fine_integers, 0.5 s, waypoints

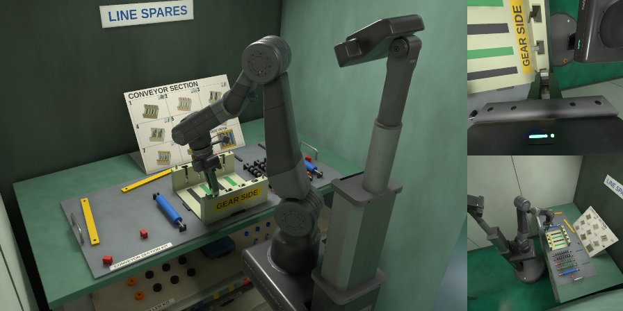R 353 131 140, -24 -16 -96, -96 -8 26, 13. Base. Camera -639 606 873, 76 -42 -49, -48 -88 1
35263,13053,13985,21145,-19160,-1067,1316,0,0,0

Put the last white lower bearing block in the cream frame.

35151,13090,13199,22064,-20144,667,2,4,2,0
